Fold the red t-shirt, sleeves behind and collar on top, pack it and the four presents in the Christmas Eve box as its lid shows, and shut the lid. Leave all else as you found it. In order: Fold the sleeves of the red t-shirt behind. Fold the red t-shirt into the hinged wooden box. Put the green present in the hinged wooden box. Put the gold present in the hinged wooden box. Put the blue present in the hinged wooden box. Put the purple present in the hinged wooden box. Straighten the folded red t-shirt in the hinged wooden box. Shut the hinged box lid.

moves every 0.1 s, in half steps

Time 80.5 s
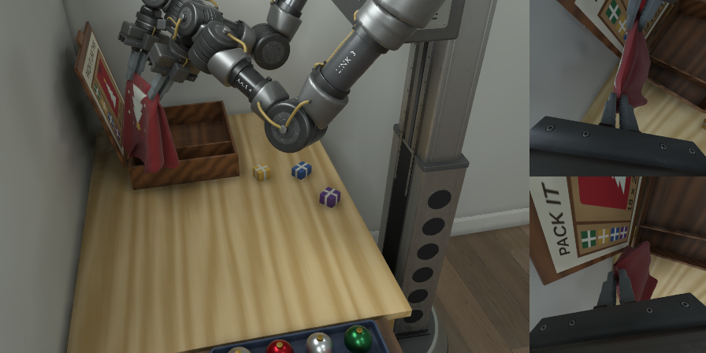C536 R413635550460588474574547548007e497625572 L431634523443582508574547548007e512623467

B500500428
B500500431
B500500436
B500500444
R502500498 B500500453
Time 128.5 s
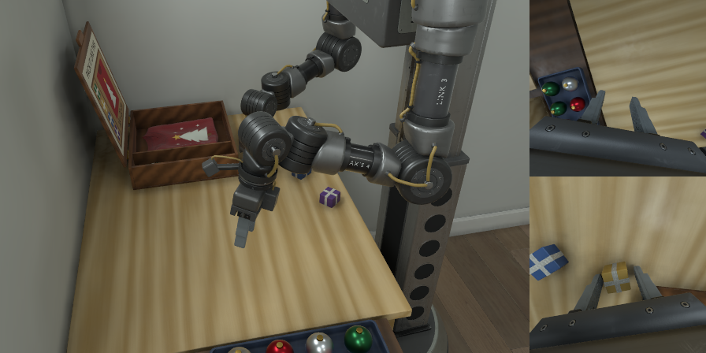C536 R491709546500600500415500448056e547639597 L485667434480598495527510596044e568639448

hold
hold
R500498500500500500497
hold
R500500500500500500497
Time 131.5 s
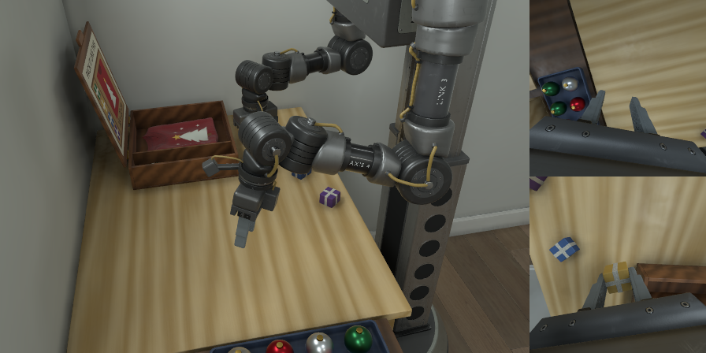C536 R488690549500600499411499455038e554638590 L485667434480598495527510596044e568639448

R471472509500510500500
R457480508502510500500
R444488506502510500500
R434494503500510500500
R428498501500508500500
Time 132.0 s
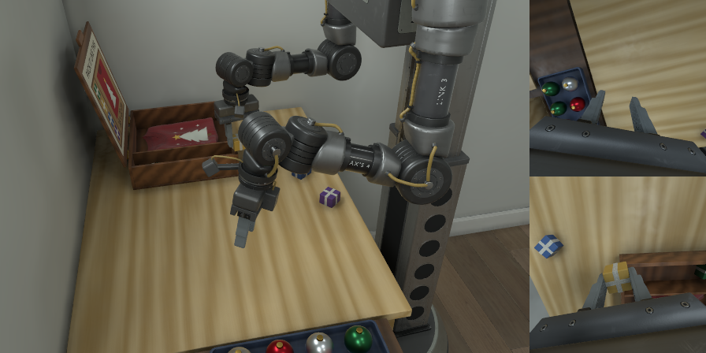C536 R474686550500600500407500463038e546639583 L485667434480598495527510596044e568639448

R426500499500508500500
R426500499500508500500
R426500501500510500500
R424500502500510502500
R426500501500508502500
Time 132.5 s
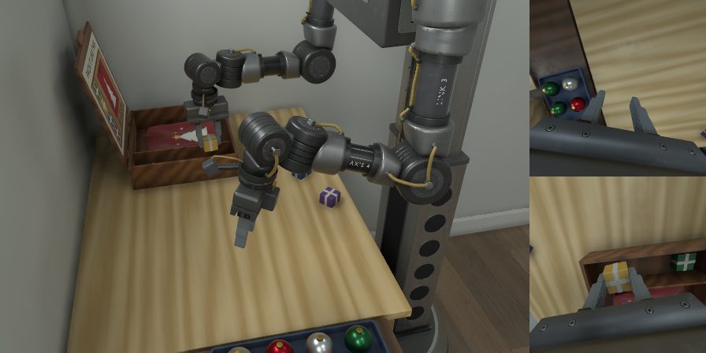C536 R454686550500600500404500471038e528639578 L485667434480598495527511596044e568639448

R426500501500508500500
R426500501500508500500
R426500499500508502500
R434504501500508502500
R442508502500508500500
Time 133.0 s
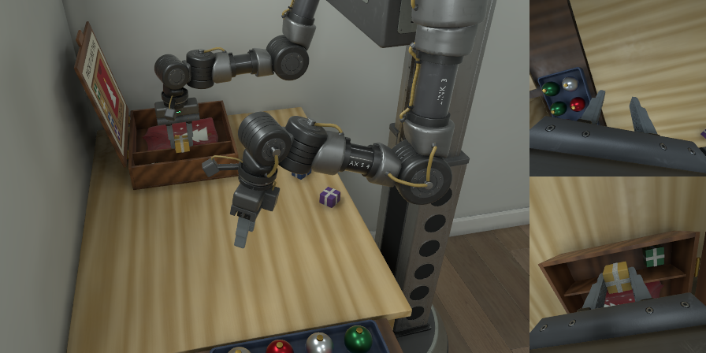C536 R437687551500600500403500477038e510635576 L485667434480598495527510596044e568639448

R458518500
R474528499500502502500
R488538499
R494540501
R498540500500500500500
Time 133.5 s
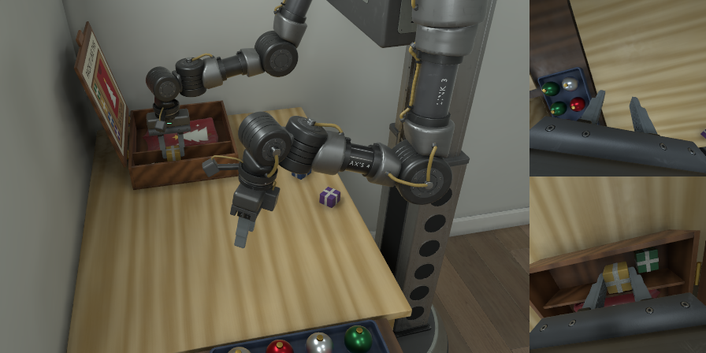C536 R430696551500600500402500480038e503632576 L485667434480598495527510596044e568639448

R498538500
R498534500
R500528500
R500524498
R502522500
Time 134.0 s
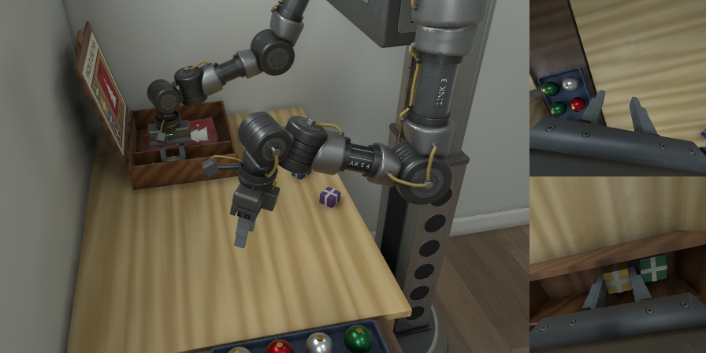C536 R430704551500600500402500480038e500631576 L485667434480598495527510596044e568639448

R500520500
R500520500
R500512500
hold
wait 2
R500500500500500500508
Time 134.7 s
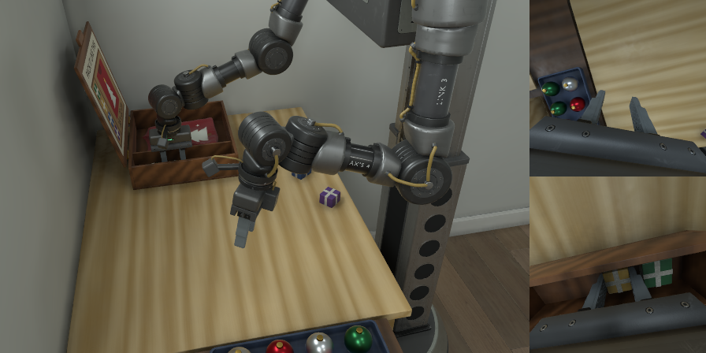C536 R430708550500600500402500480038e499630576 L485667434480598495527510596044e568639448

hold
hold
R500500500
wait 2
R500488500
R500476500
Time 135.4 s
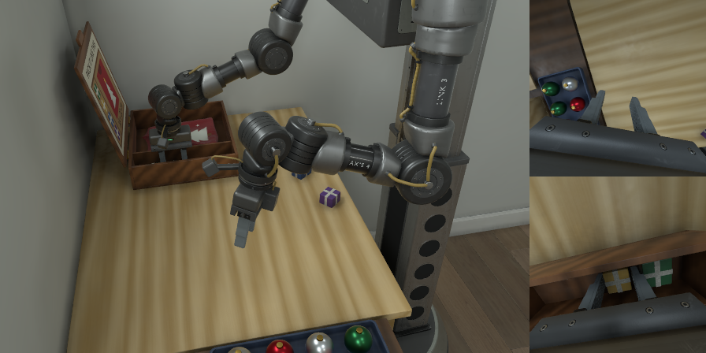C536 R430707551500600500402500480046e499630576 L485667434480598495527510596044e568639448

R500472500
R502472500
R504460500
R506450499
R512448501500504500500
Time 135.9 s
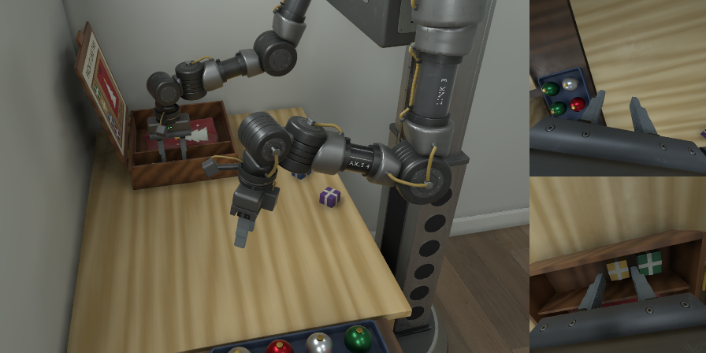C536 R430697550500600500402500480046e503632576 L485667434480598495527510596044e568639448

R522454502500506500500
R540468500500512500500
R554480501500516500500
R570490501500522498500
R578494500500524498503
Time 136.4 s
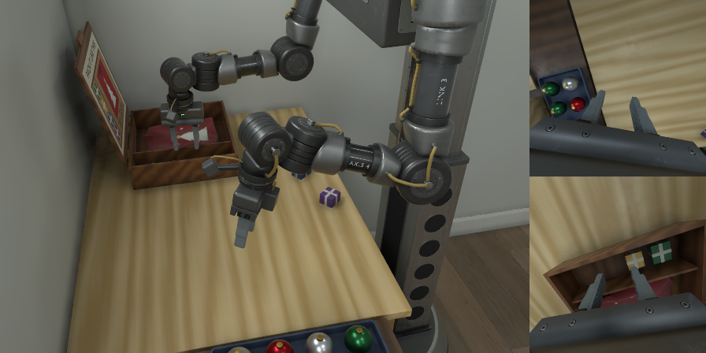C536 R440689551499600500401499490046e515636577 L485667434480598495527510596044e568639448

R582498498500524500500
R580498498500524500504
R582498500500526498500
R580498500500526498500e564506536
R580500500500526500500e558504540
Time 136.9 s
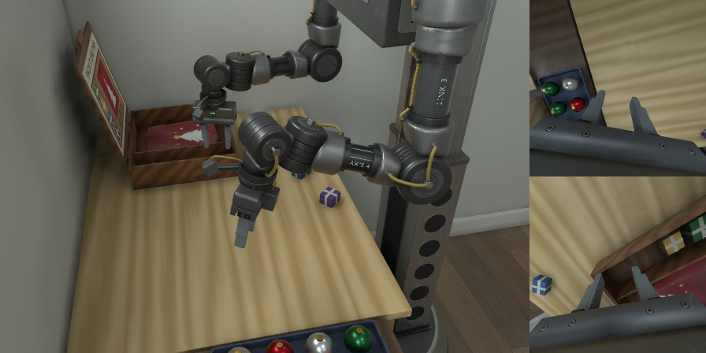C536 R464688550500600500401500516050e534639583 L485667434480598495527510596044e568639448

R580500500500524500500
R580498500500524500500
R580496500500526498503
R580498500500526498500
R582498500500524500500
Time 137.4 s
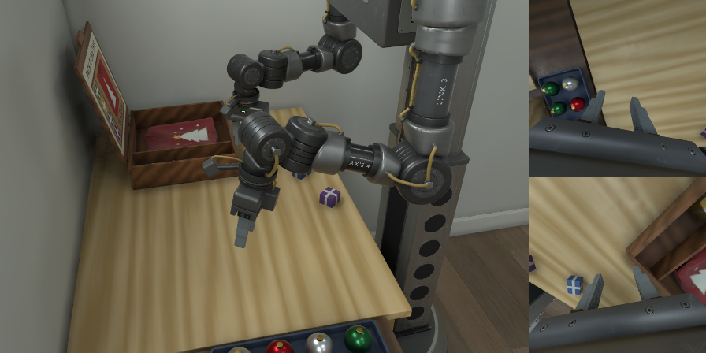C536 R485687550500600500408500538053e549639595 L485667434480598495527510596044e568639448

R580498500500524500500
R582498500500526498500
R580498500500526498500
R578498500500524500500
R572502499500522500503
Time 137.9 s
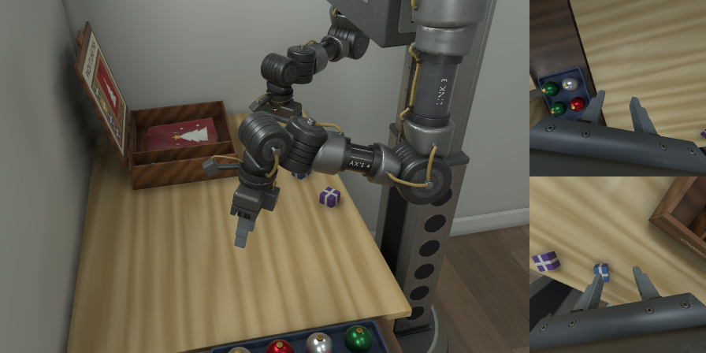C536 R507687550499600500419499558053e555635611 L485667434480598495527510596044e568639448

R566510499500520498500
R550522497500514498500
R536532496500508500500
R524540496498504500500
R516542496
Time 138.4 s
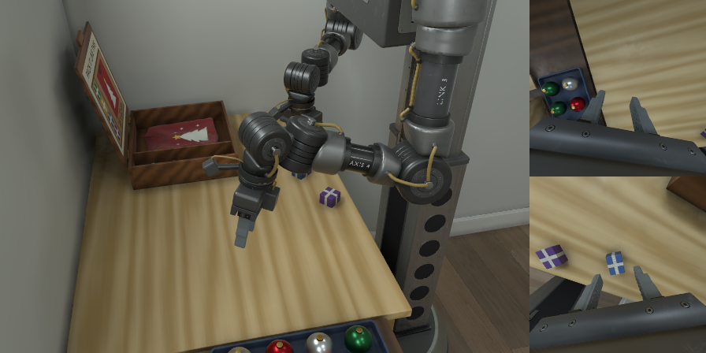C536 R519693550499600500426499567056e554633619 L485667434480598495527510596044e568639448

R508528497
hold
R500500500
hold
R500502500
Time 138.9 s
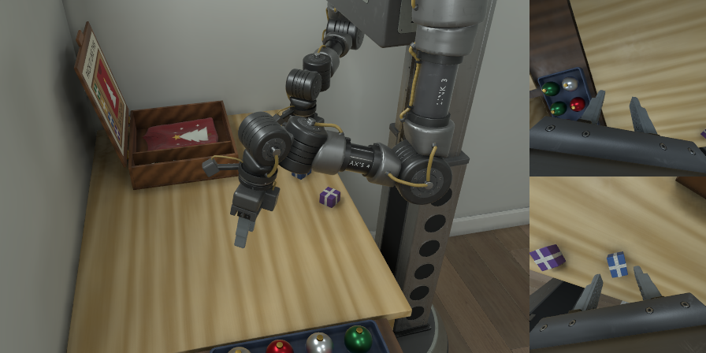C536 R520697549500600500426500567056e555633618 L485667434480598495527510596044e568639448

R500518500
R500536500
R500546500
R500544498
R498530500
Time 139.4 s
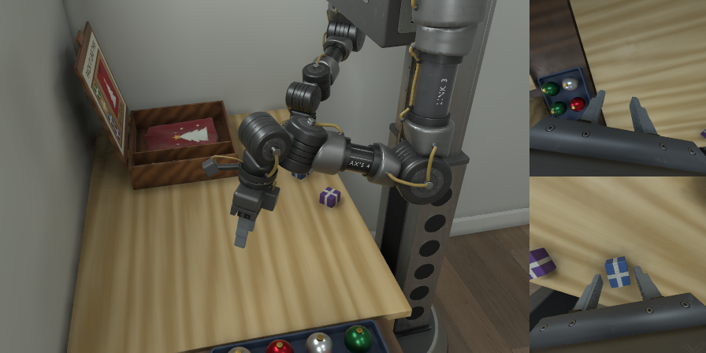C536 R520707549500600500426500567056e555633616 L485667434480598495527510596044e568639448

R498518500
R500514500
R500514500
hold
hold
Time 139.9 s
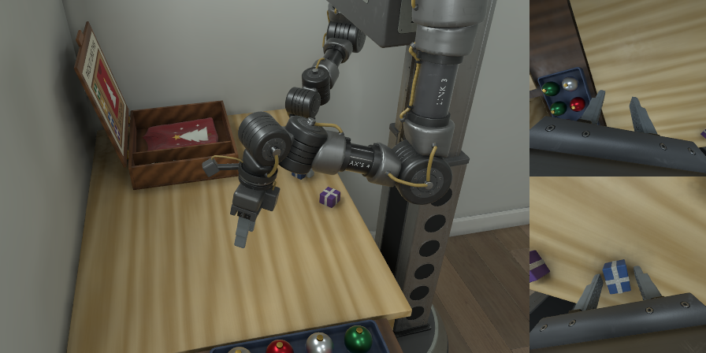C536 R520710549500600500426500567056e555634615 L485667434480598495527510596044e568639448

hold
R502500500500500500497
hold
hold
R498500500500500500497
hold
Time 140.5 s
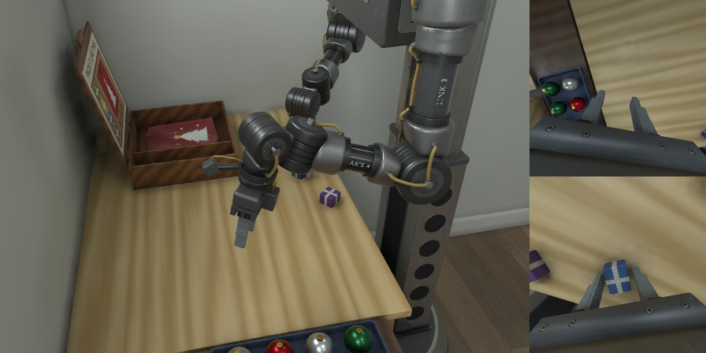C536 R520710549500600500426500567050e555634615 L485667434480598495527510596044e568639448

R500500500500500500497
hold
R500500500500500500497
hold
R500500500500500500497
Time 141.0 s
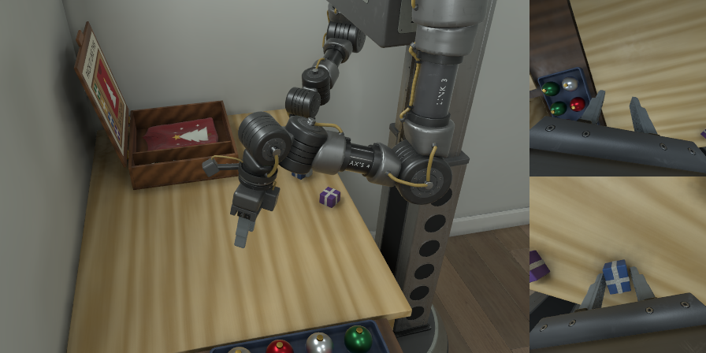C536 R520710549500600500426500567041e555634615 L485667434480598495527510596044e568639448

hold
R500500500500500500497
hold
R500498500500500500497
hold
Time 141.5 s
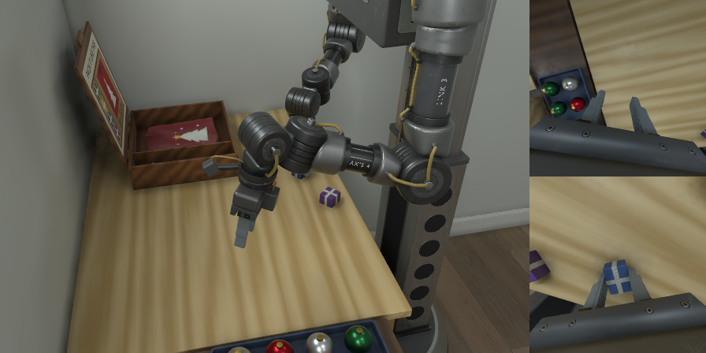C536 R520710549500600500426500567036e555634615 L485667434480598495527510596044e568639448

R500500500500500500497
hold
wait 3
R498484500
R492470501500498500500
R486464501502496500500
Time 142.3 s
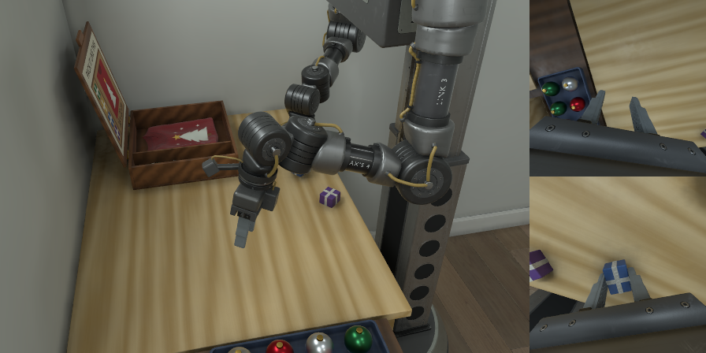C536 R519708549500600500426500567036e555633616 L485667434480598495527510596044e568639448

R482466502502494500500
R474470503500490500500
R468472503500486500500
R460474504500482500500
R454476505500482500500
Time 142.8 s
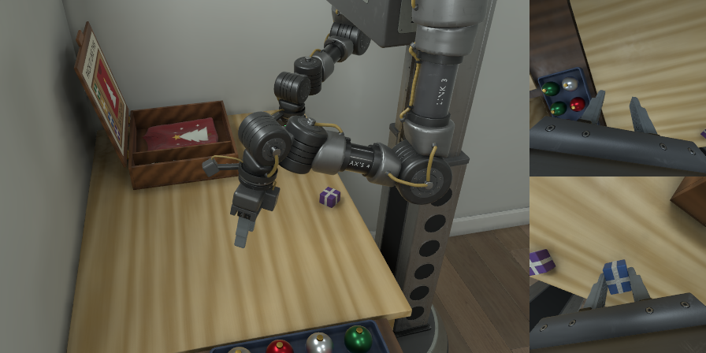C536 R513699550500600500420500560036e558634611 L485667434480598495527510596044e568639448

R454476507500480500500
R454476507500480500500
R454476507500480500500
R454476507500482500500
R454476507500480502500
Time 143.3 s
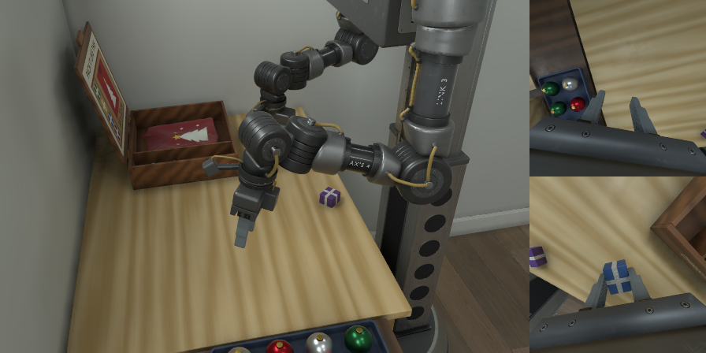C536 R499692552501600500410501543036e560636600 L485667434480598495527510596044e568639448

R454476505502480502500
R450478505502480500500
R448480505500480500500
R444486504500480500500
R440492502500480500500
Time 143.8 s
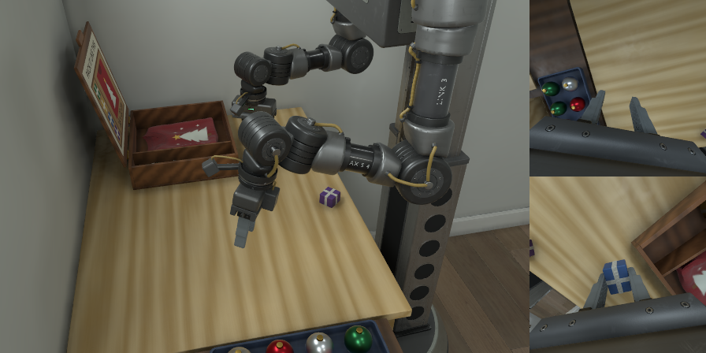C536 R486687553500600500403500525036e554638590 L485667434480598495527510596044e568639448

R436496500500480500500
R432498501500478502500
R432500503500478502500
R432500503500478500500
R432498501500478500500
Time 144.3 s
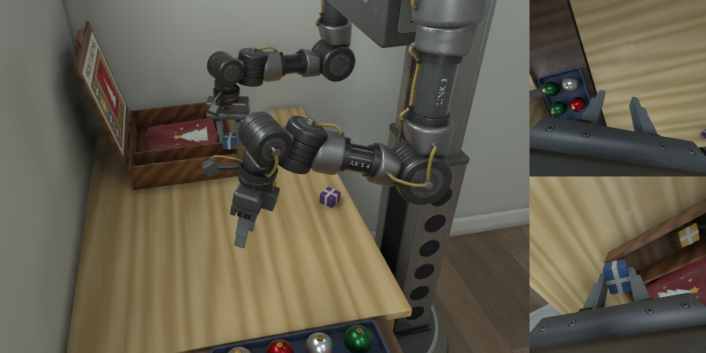C536 R468687553500600500400500506036e540640582 L485667434480598495527511596044e568639448

R432498501500478500500
R432500501500478502500
R434500501500478502500
R440502502500482500500
R448508501500484500500
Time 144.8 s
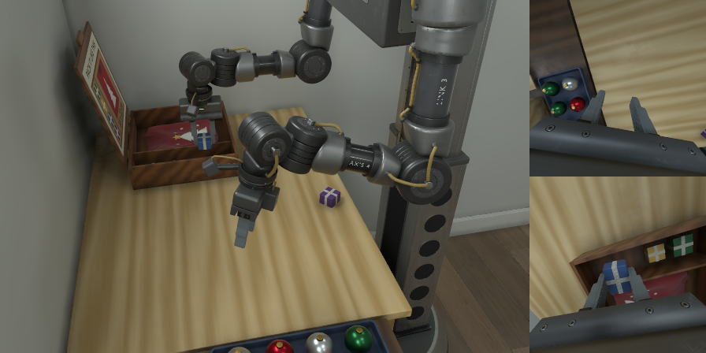C536 R451687554500600500401500486036e524638577 L485667434480598495527511596044e568639448

R462520500500488502500
R474530501500492502500
R488536501
R494540501500500500500
R498540498
